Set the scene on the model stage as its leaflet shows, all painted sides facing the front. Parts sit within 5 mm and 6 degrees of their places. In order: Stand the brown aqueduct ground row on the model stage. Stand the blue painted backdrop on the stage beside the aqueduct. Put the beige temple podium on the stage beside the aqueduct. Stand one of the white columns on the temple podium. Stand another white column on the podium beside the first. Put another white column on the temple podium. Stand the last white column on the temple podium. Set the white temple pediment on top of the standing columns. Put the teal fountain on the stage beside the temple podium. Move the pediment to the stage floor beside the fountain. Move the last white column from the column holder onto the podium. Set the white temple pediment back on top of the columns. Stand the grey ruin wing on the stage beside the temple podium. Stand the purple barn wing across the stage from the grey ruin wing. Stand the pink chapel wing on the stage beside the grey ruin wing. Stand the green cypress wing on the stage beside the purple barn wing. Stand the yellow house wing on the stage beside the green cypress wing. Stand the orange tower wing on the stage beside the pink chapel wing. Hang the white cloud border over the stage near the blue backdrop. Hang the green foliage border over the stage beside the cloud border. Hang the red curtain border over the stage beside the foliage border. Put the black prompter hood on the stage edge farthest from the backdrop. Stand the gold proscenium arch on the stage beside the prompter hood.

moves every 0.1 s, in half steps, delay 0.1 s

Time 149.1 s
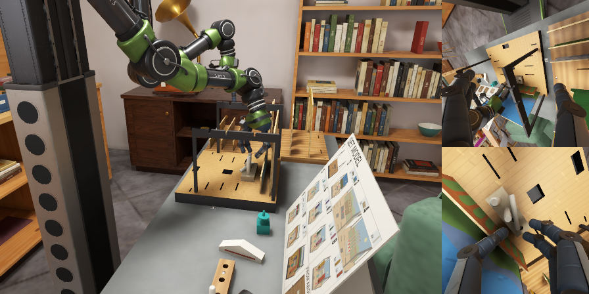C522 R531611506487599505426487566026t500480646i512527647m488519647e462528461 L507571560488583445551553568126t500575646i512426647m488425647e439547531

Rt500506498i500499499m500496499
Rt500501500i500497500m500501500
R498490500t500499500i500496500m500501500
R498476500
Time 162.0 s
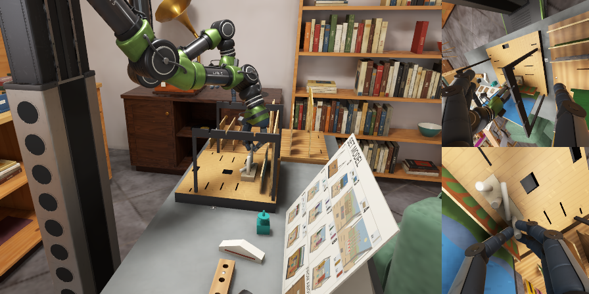C522 R532609512492599509426488566001t500490645i512508646m488507647e461528463 L507571560488583445551553568126t500575646i512426647m488425647e439547531

R498508500
hold
hold
hold
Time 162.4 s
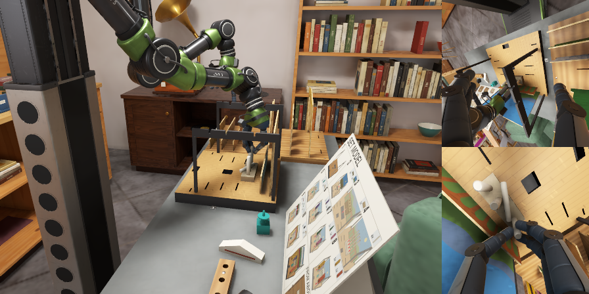C522 R532611512493599509426488566001t500490645i512508646m488507647e461527463 L507571560488583445551553568126t500575646i512426647m488425647e439547531

Rt500503499m500498499
Rt500497500i500503500m500504500
Rt500486501i500515501m500516501
Rt500479500i500517500m500521500
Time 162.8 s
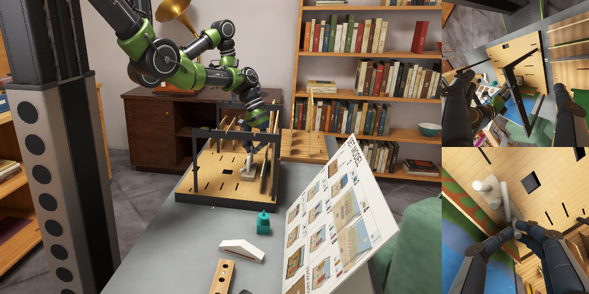C522 R532611512493599509426488566004t500488645i512510647m488508646e461527463 L507571560488583445551553568126t500575646i512426647m488425647e439547531

Rt500481500i500520500m500521500
hold
hold
hold
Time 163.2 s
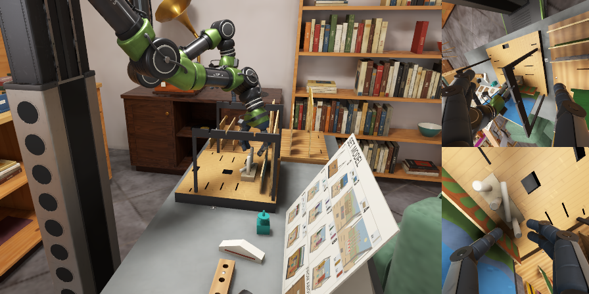C522 R532611512493599509426488566045t500468646i512530647m488530647e461527463 L507571560488583445551553568126t500575646i512426647m488425647e439547531

hold
hold
R498496498
hold
hold
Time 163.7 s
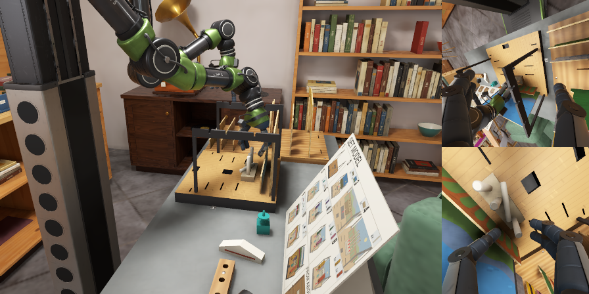C522 R532610512493599509426488566048t500467646i512532647m488532647e461527463 L507571560488583445551553568126t500575646i512426647m488425647e439547531

R496496497
R496494499
R496482499
R498466500
R497438495498506502500
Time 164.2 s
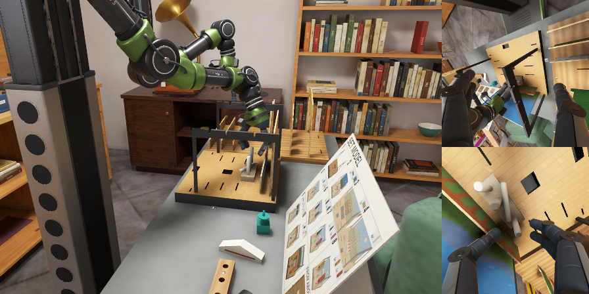C522 R531609512493599509426488566048t500467646i512532647m488532647e460528463 L507571560488583445551553568126t500575646i512426647m488425647e439547531

R495414491495512507500
R491398478492522515500
R492394462488530522500
R497398439486534526500
